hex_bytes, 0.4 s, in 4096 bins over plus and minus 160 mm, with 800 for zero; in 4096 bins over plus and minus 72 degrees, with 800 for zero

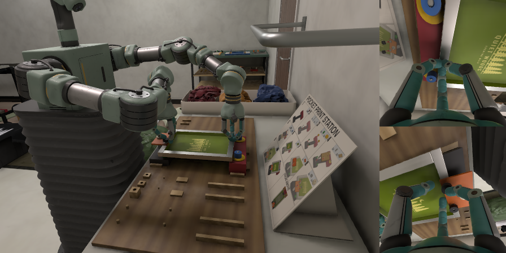R -112 409 868, 1 100 1, -49 0 87, 28, tips 0 -27 147, 8 10 140, -23 13 147. L 147 424 866, 0 100 0, -91 0 -40, 0, tips 0 4 146, 5 -5 146, -5 -5 146. Base. Camera 521, -2 39 92, 100 6 0

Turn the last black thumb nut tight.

80480A7FF8097F8581D268008567FC71678B7E38467DA8067FA7FF7FE800800800D63800800800800800800800800800800800800
